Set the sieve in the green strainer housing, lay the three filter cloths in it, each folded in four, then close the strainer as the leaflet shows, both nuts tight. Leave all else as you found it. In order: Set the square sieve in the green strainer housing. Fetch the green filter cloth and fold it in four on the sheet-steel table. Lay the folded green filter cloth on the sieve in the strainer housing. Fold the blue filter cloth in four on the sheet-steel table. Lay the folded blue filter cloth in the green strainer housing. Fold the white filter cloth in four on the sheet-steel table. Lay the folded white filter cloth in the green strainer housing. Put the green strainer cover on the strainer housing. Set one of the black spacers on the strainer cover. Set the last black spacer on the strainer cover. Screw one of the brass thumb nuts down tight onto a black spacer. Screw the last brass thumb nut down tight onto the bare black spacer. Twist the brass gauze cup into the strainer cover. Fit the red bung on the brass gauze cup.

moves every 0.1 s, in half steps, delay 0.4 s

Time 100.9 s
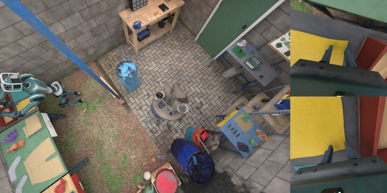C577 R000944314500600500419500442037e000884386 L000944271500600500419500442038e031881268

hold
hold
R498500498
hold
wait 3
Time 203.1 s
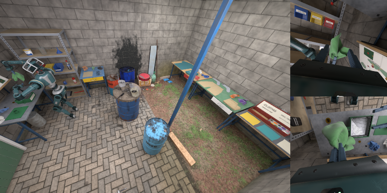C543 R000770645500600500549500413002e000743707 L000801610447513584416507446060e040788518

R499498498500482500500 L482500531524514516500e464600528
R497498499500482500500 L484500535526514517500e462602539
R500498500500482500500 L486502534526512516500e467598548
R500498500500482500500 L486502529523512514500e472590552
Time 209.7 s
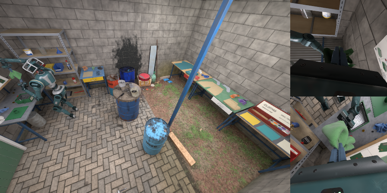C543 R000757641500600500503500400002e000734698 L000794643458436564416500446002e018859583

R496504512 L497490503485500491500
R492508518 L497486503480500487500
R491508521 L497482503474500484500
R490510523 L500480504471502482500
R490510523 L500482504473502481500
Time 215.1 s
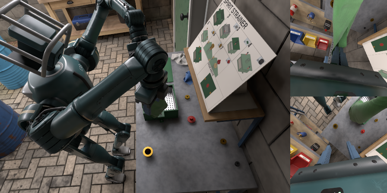C551 R490625331490599509554498584050e431596297 L489626372517572433597500524002e442589473

R499514511512532508500 L504494523e503512513
R500522518515530505500 L504494523503500500500e502510514
R501526523517530504500 L505494524503500500500
R501528523517530504500 L504494523504500502500
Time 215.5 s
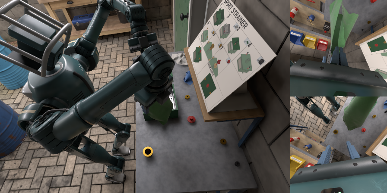C551 R490625331484597519572498569050e432597298 L490624377516574435597500524002e443591476

R501530523515530502500 L504494523
R503528524517530501500 L504494523503500500500
R503528524517530501500 L504494523504500499500
R503528521518530503500 L504494523
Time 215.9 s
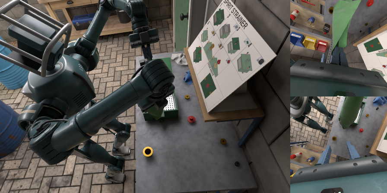C551 R490630335486593533587495549050e431600292 L491623382515576437597500524002e443594479

R504528520518530503500 L504494523504500502500
R504528523515530502500 L505494524504500502500
R504528523515530502500 L504494523
R503528521517530501500 L504494523503500500500
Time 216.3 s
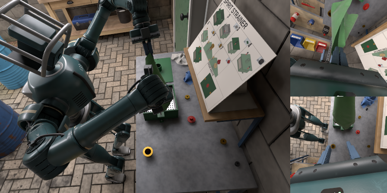C551 R490636340494588547596492527050e428604285 L492622387515578439597500524002e442594481

R503528521517530501500 L504494523504500502500e491496505
R504528520518530503500 L504492523504500502500
R504528520517530504500 L504494523503500500500
R504528520515530502500 L504496523503500500500
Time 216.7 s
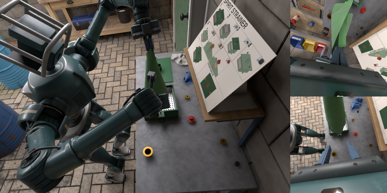C551 R491643346505581558600492503050e424608278 L493620393515579440597500524002e441595483

R503526519514526501500 L506494522503500500500
R503522516514524501500 L503494519503500500500
R505518512511518501500 L502496514503500500500
R502512509507512502500 L502498511
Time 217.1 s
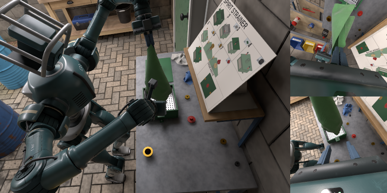C551 R492649350517574565598496479050e420611273 L494619398514581443597500524002e440595485

R500506503504508502500
hold
R500500500
hold
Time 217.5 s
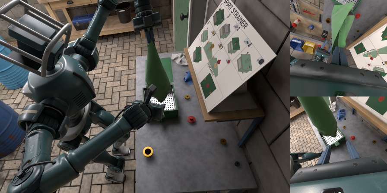C551 R493653353527568568593499464050e418613271 L494618401514582444597500524002e440596486

hold
hold
hold
hold
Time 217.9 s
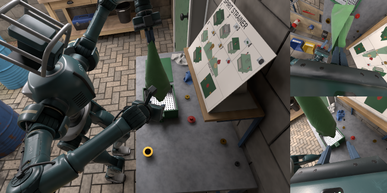C551 R493654354529567569592500461050e417613270 L495618402514582444597500524002e439596486

hold
hold
hold
hold
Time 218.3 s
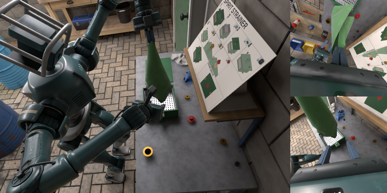C551 R493654354529567569592500461050e418613270 L495618402514582444597500524002e439596486

hold
hold
hold
hold
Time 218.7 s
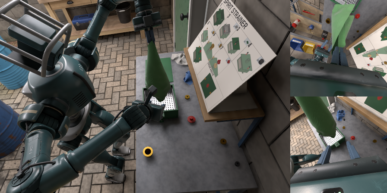C551 R493654354529567569592500461050e418613270 L495618402514582444597500524002e440596486

hold
hold
hold
hold
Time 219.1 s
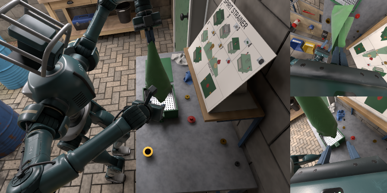C551 R493654354529567569592500461050e418613270 L495618402514582444597500524002e440596486

hold
hold
hold
hold
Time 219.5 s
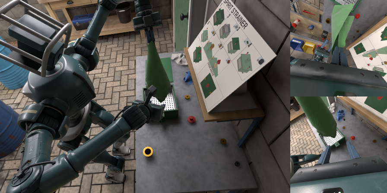C551 R493654354529567569592500461050e418613270 L495618402514582444597500524002e439596486

hold
hold
hold
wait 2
R500502503502500499500 L503500503506504498500
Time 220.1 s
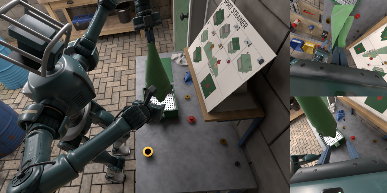C551 R493654354529567569592500461050e418613270 L495618402514582444597500524002e439596486

R498504507503502497500 L504502507512508492500
R496506511503502497500 L505502509518514490500
R495508515506504498500 L506502513522518486500e499484480
R495510518507504496500e497498500 L507504515524518485500
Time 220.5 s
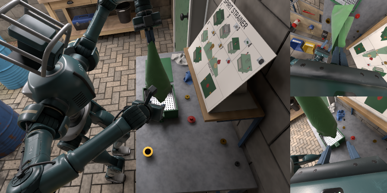C551 R493654354529567569592500461050e418613270 L495618402514582445597499524002e439596486

R496508517507504496500 L506502513524518485500
R496506517505504496500 L508502512524518485500
R496508517505504496500 L509504513524518485500
R496508517507504496500 L509504513524518485500
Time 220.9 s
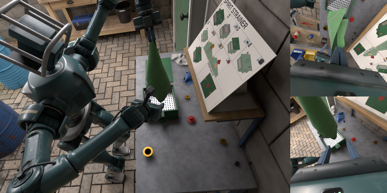C551 R492656357532563570591500458050e417614270 L496619405516588455599488512002e440594483

R496508517507504496500 L509502513524518485500
R495508515506504495500 L509500513524518485500
R495508515506504495500 L509500513522518483500e491488489
R496508517506504498500 L509502513522518483500e489486491
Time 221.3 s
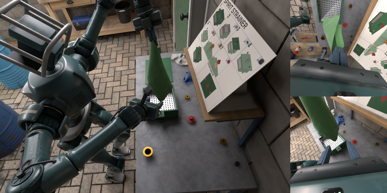C551 R491657360536560572590499456050e417613270 L497619407520593468597478497002e440591479

R496508517506504498500 L508502512524518485500
R496506517506504495500 L508502512524518485500
R495508515507504496500 L509500513522518486500
R495508515506504498500 L509500513522518486500
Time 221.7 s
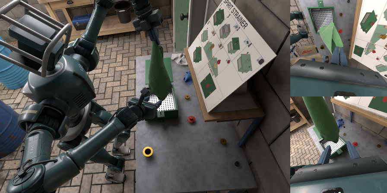C551 R490659364540554574588498453050e417613270 L499619411529594483592468476002e439589477

R496510517506504498500 L509500513524518485500
R496506517506502495500 L509500513524520485500
R495506515506504495500 L509500511524520485500e490492498
R495508515506504498500 L509498511524518485500e489490496
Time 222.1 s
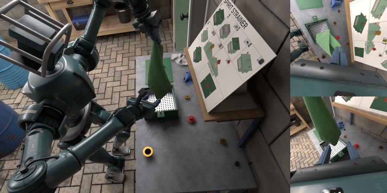C551 R489661368544549575587499450050e418612272 L501620414538593495583464458002e438587475

R496508517506504498500 L508498512524518485500e492494499
R496508517507504496500 L509498511524518485500e493496504
R496508517506504495500 L511498512522518486500e493496504
R495508515505504496500 L511498512522518486500
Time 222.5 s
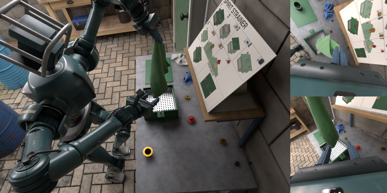C551 R488662371547545576585498448050e420609274 L503620416547588505573464441002e437586475

R495508515506504498500 L509498511524518485500e501506510
R496508517507504496500 L509498511524518485500e507514515
R495508515507504496500 L511498509524518485500
R495506515507504496500e515504511 L511498509522518486500
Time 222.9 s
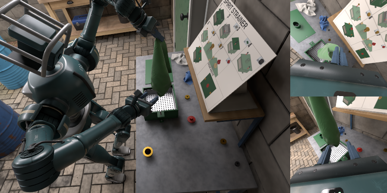C551 R487664375551539576583498445050e422605279 L505619419559580514558470424002e435585475

R495508515505504496500e518510508 L508496509521518484500
R496508517505504496500 L508498509522520483500
R496508517507504496500 L508498509524518485500e502512517
R496508514507502496500e518516505 L509496508522516486500e510520518
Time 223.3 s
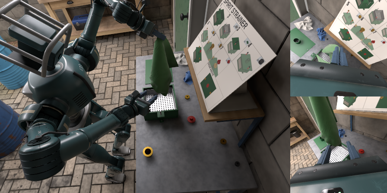C551 R486666379555534577582499442050e425602284 L508619421570569519544479412002e435587478

R496506511505502496500e514518501 L508498506519514489500
R497504508503502497500e511516501 L504500505513512491500
R497504508e509514498 L503498503510508494500
R498502504502502499500 L501498502506504498500
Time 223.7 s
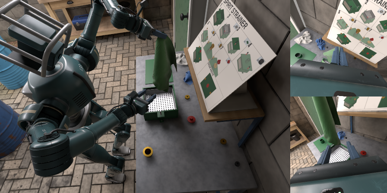C551 R485667382558529576580500440050e429604286 L509618423579558519530490405002e435588481

L500500500502502499500
R500500500500500500500 L500500500
hold
hold
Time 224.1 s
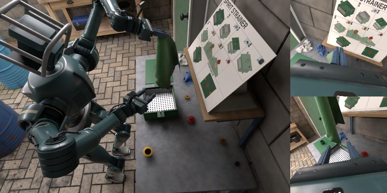C551 R484669384559526576579500439050e432607286 L510618424585550518521500402002e435590484

hold
hold
hold
hold
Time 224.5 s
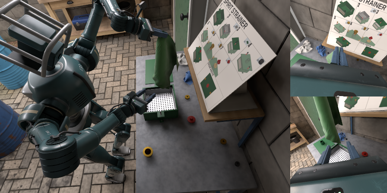C551 R484669384560526576579500438050e432608287 L510618424585550518521500402002e435590484

hold
hold
hold
hold
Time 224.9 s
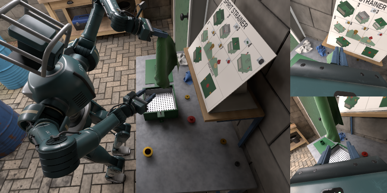C551 R484669384560526576579500438050e432608287 L510618424585550518521500402002e435590484

hold
hold
hold
hold
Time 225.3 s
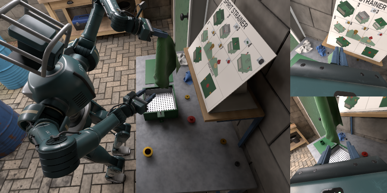C551 R484669384560526576579500438050e432608287 L510618424585550518521500402002e435590484

hold
hold
hold
hold
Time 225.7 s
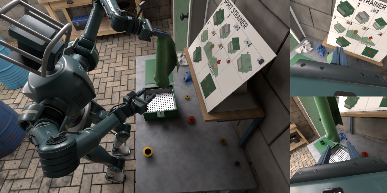C551 R484669384560526576579500438050e432608287 L510618424585550518521500402002e435590484

hold
hold
hold
hold
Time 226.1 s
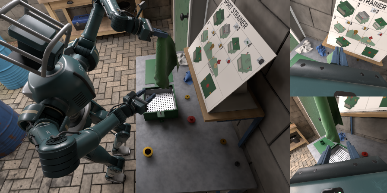C551 R484669384560526576579500438050e432608287 L510618424585550518521500402002e435590484

hold
hold
hold
hold
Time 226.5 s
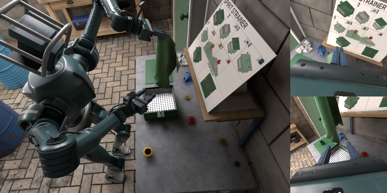C551 R484669384560526576579500438050e432608287 L510618424585550518521500402002e435590484

hold
hold
hold
hold
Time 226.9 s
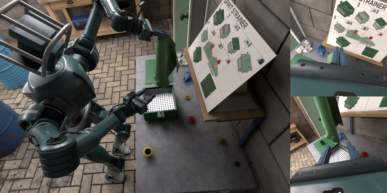C551 R484669384560526576579500438050e432608287 L510618424585550518521500402002e435590484

hold
hold
hold
hold
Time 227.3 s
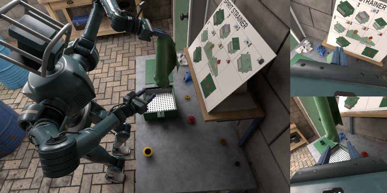C551 R484669384560526576579500438050e432608287 L510618424585550518521500402002e435590484

hold
hold
hold
hold
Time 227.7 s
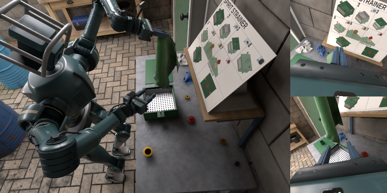C551 R484669384560526576579500438050e432608287 L510618424585550518521500402002e435590484

hold
hold
R509502511504496499490e511528491 L494500500
R518504524506492498500e521550487 L489500499
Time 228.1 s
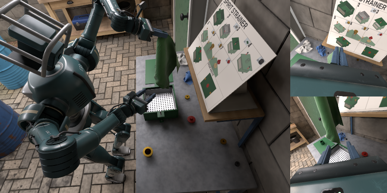C551 R484669384560526576579500438050e432608287 L510618424585550518521500402002e435590484

R527506534509488495500 L484500500
R534504545510486494500 L480500501
R535504549512484495500 L477500501
R535506549513484494500 L476500500
R535506546513484494500 L476500500
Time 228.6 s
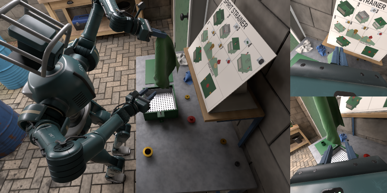C551 R487669388557523579581500442040e435613285 L509618424585550518521500402002e434590484

R535506544512484492500e523594517 L476500500e500504506
R535506541512486492500e523566530 L479500500e505508506
R534506542512486495500e528528544 L480502501e505508506
R531506542510486494500e530498553 L480500501e501504504
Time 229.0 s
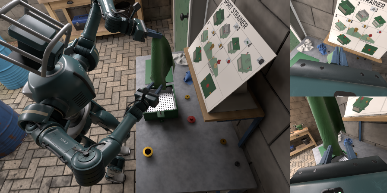C551 R495671398548513587588501452040e442631287 L504618424585550518520500402002e433590485

R527504537509488495500 L482500500
R521504530507490496500 L485500498
R516504521506492498500 L489500499
R511502512503496497500 L494500500
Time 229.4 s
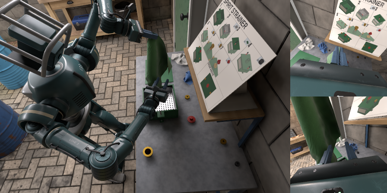C551 R503672408538503592593501462040e448645293 L499618424585550518521500402002e433591487

hold
hold
hold
hold
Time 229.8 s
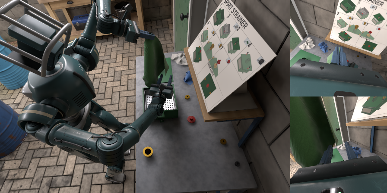C551 R507673414531497595595500469040e453643304 L496618424585550518521500402002e432591487

L500500500
hold
hold
hold
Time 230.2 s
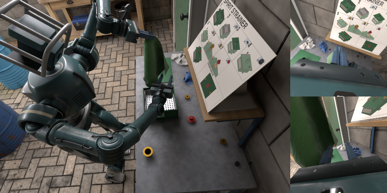C551 R507673414531497595595500469040e453643305 L496618424585550518521500402002e432591487

hold
hold
hold
hold
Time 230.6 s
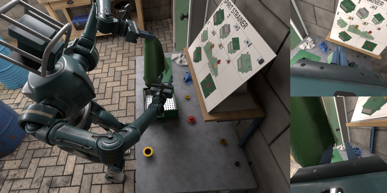C551 R507673414531497595595500469040e453643305 L496618424585550518521500402002e432591487

hold
hold
hold
hold
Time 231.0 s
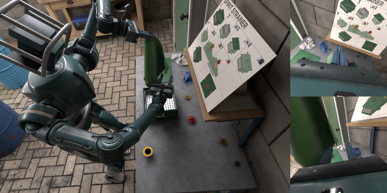C551 R507673414531497595595500469040e453643305 L496618424585550518521500402002e432591487

hold
hold
R499498511
R500496521
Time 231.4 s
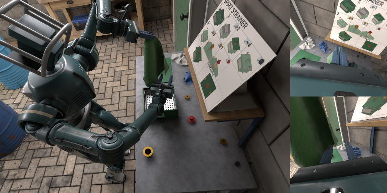C551 R507673414531497595595500469040e453643305 L496618424585550518521500402002e432591487

R501496526
R503496524
R501496523
R500496521
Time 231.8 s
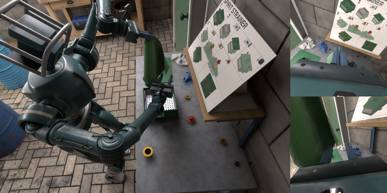C551 R507673415531497595595500469040e453643305 L496618424585550518521500402002e432591487

R501498513
R501500504
hold
hold
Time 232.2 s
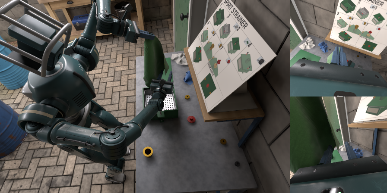C551 R507672421531497595595500469040e454644309 L496618424585550518521500402002e432591487

hold
R500500500500500500460
hold
hold
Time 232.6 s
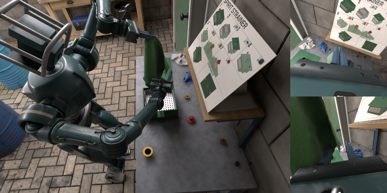C551 R508672422531497595595500469040e455644311 L496618424585550518521500402002e432591487

hold
hold
hold
hold
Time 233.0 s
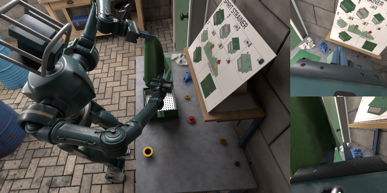C551 R508672422531497595595500469023e455644311 L496618424585550518521500402002e432591487

hold
hold
hold
hold
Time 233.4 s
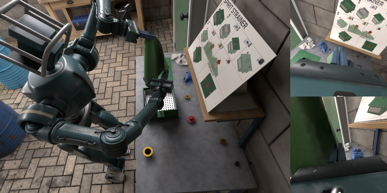C551 R508672422531497595595500469002e455644311 L496618424585550518521500402002e432591487

hold
hold
R500500500495506504500
R500498500491510508500
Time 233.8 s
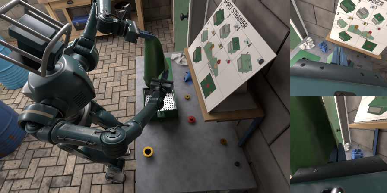C551 R508672422531497595595500469002e455644311 L496618424585550518521500402002e432591487

R502500499490512506500
R502502499490512506500
R497500500490508506500e496504490 L500500500
R497498500491508505500
R497498505487514506500
